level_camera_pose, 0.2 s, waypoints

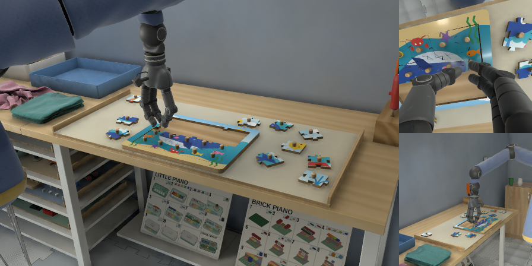R -139 500 1156, 0 100 0, -71 0 71, 12, tips 0 -19 176, 15 15 178, -15 17 178. Camera 570, -2 43 90, 100 4 0
R465625539500600500429500571012t500500500i500500500m500500500

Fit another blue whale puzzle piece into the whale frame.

R477623533500600500429500571018t500498500i500505500m500502500
